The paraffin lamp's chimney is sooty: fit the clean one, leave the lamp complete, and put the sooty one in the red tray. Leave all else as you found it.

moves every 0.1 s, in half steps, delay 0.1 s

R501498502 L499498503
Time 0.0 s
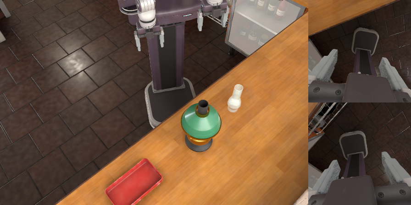C556 R476722474500600500401500484094e462610513 L544707483500600500401500485094e547606537

B502497502
B506488507
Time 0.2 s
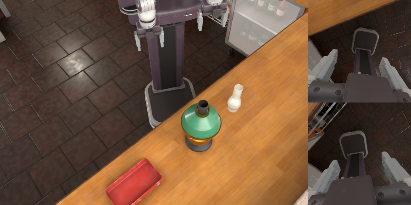C556 R477722474500600500401500484094e462610513 L544707483500600500401500485094e546606537

L497500499 B511477515
B516467522
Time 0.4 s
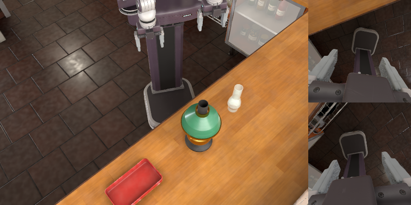C556 R476721472500600499402500483094e460610512 L543707482500600499401499483094e545606536

B521459527
R491502495 B525451532
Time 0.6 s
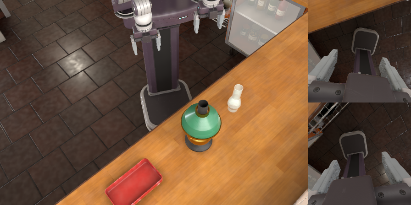C556 R470722464500600499402500478094e452610502 L536707478500600500402500479094e535606531

B528446535
B529444537
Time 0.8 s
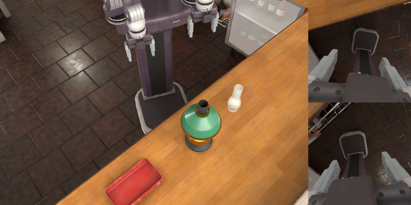C556 R465722457500600499403500474094e448610497 L531707473500600500403500475094e531606528

B529445537
B527448535
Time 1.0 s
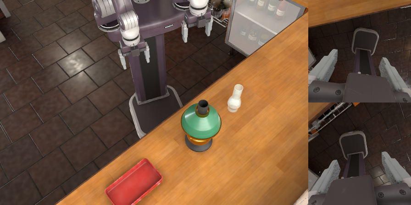C556 R458722444501600500405500467094e437610481 L523707465500600500405500468094e517606519

B524453531
B520459526
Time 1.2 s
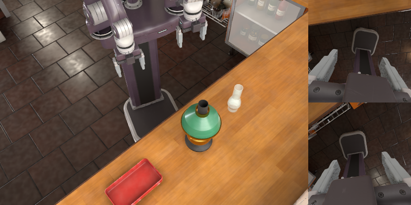C556 R454722435501600500407501463094e432610471 L518707459500600500407500463094e509606513

B516469520
B511479514
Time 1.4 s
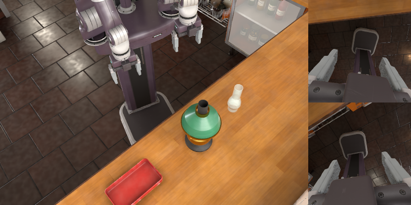C556 R451722428501600500408501460094e428610464 L514707454500600500408500460094e504606508

B505490506
hold
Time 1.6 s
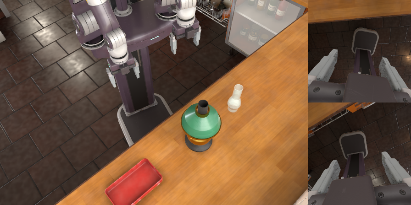C556 R450722426501600500409501459094e427610462 L513707453500600500409500459094e502606507

hold
R502498504
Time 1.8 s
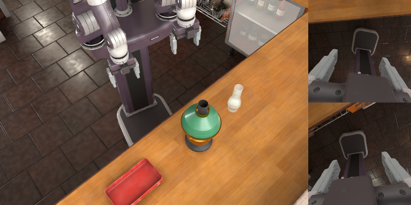C556 R451722427500600500409500459094e426610462 L514707454500600500409500459094e502606507

hold
hold
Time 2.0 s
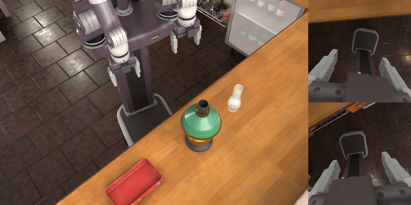C556 R451722427500600500409500459094e427610461 L514707454500600500409500459094e502606507

hold
hold
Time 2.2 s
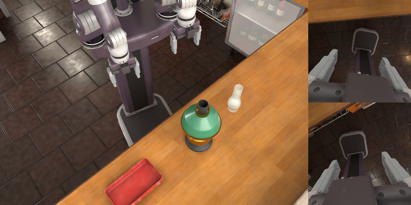C556 R451722427500600500409500459094e427610461 L514707453500600500409500459094e502606507

hold
L505500481492504497500
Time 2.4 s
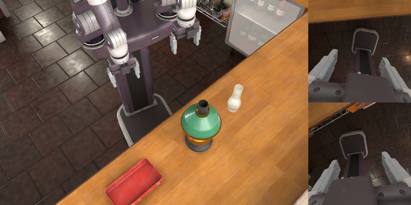C556 R451722427501600500409500459094e427610461 L514707453500600500409500459094e502606507

L509500452483508497500
L512500423481510495500
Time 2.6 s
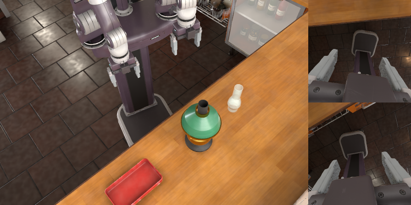C556 R451722427500600500409500459094e427610461 L514707450501600496408500461094e502606506

L516500399478510494500
L520500386475510493500
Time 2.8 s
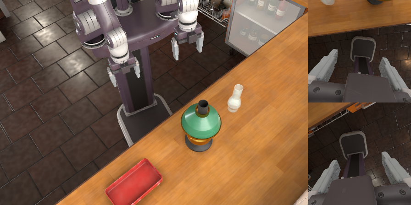C556 R451722427500600500409500459094e427610461 L516708438503599487406498466094e503607499

L521500384473510492500
L520500386472512491500
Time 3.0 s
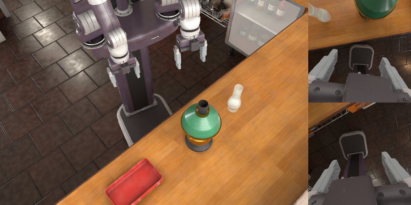C556 R451722427500600500409500459094e427610461 L518708428504598480405498469094e504608496

L520498386472512491500
L519498389474510492500
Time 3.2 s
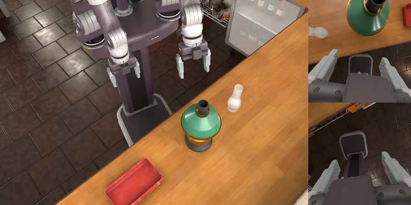C556 R451722427500600500409500459094e427610461 L520708415506595470404498473094e505611489

L517498396474508492500
L514496417474508492500
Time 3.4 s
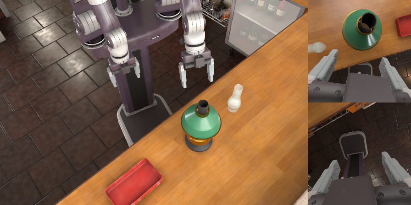C556 R451722427500600500409500459094e427610461 L522708403507592462403498477094e507614483

L509494446479506492500
L504496474487504495500
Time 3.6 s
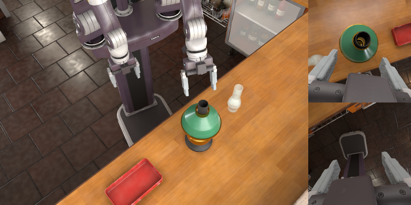C556 R451722426500600500409500459094e427610461 L523708395509589454402499480094e507617478

hold
hold
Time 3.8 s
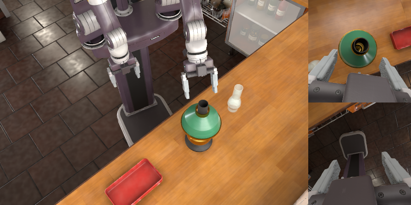C556 R451722427500600500409500459094e427610462 L524708392509587451402500481094e507618477

hold
hold
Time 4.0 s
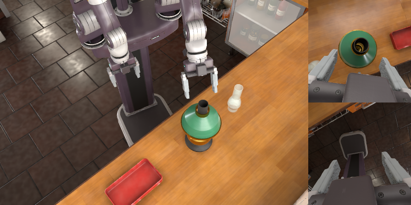C556 R451722427500600500409500459094e427610462 L524708393509587451402500481094e508618477

hold
L499496503
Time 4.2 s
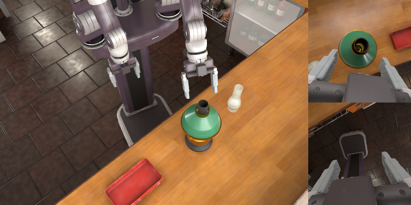C556 R451722427500600500409500459094e427610461 L524708392509587451402500481094e508618477

hold
hold
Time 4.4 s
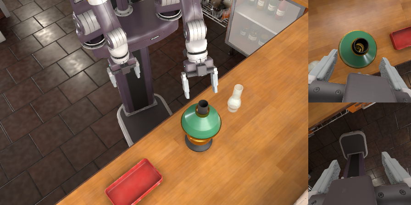C556 R451722427500600500409500459094e427610461 L524708392510587451402500481094e507617477

hold
hold
L500516491
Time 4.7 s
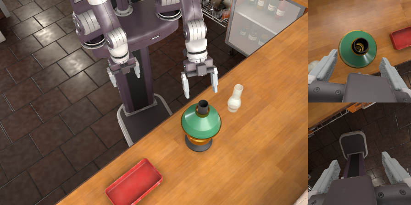C556 R451722427500600500409500459094e427610461 L524708393510587451402500481094e507617477

L504536479
L506552469
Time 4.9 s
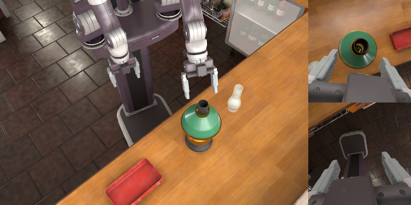C556 R451722427500600500409500459094e427610461 L524710391509587451402500481094e508620474

L506560464500500500486
L505550472
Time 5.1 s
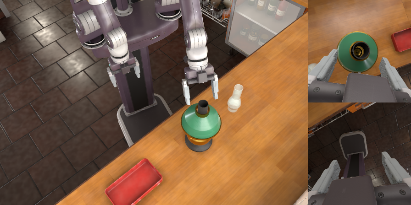C556 R451722427500600500409500459094e427610461 L525717387509587451402500481093e509625468

L503534483
L501514493
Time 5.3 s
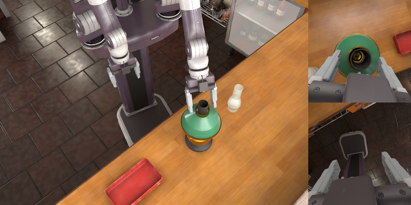C556 R451722426500600500409500459094e427610462 L525722384509587452402500481080e510628465

L500502500
hold
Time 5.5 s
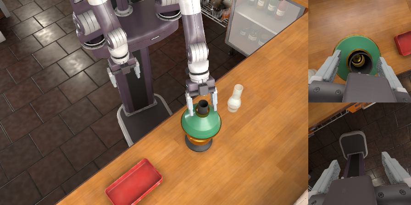C556 R451722427500600500409500459094e427610462 L525723383509587451402500481080e510628464

hold
L501498502500500500462
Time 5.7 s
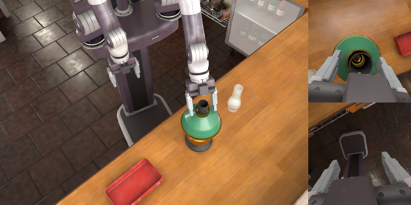C556 R451722427500600500409500459094e427610462 L525723383509587451402500481080e510628464

hold
L499498503
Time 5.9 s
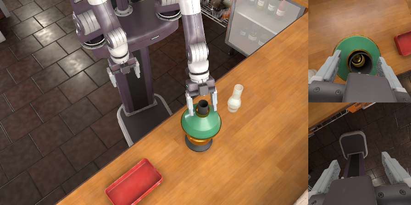C556 R451722427500600500409500459094e427610461 L525724383509587451402500481065e510628464

hold
hold
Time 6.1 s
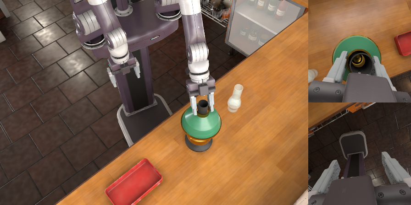C556 R451722427500600500409500459094e427610461 L525724383510587451402500481053e510628464

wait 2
L499482503
L499462503
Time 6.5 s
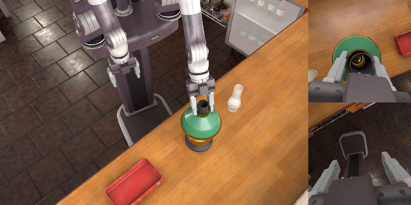C556 R451722427500600500409500459094e427610462 L525724383509587451402500481053e510628464

L498436501
L498418501
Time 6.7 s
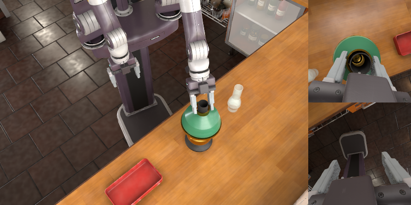C556 R451722427500600500409500459094e427610462 L525720383509587451402500481053e510627466

L499406503
L501402502
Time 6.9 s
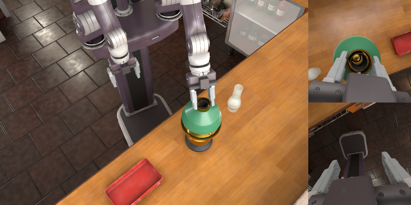C556 R451722427500600500409500459094e427610462 L525709383509587451402500481053e509622471

L500402500
L500414500
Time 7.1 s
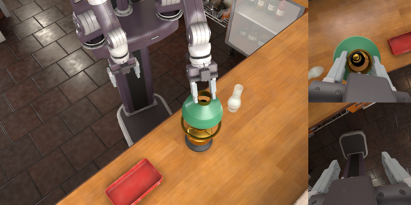C556 R451722427500600500409500459094e427610462 L525701383509587451402500481053e508620473

L500434500
L500452500
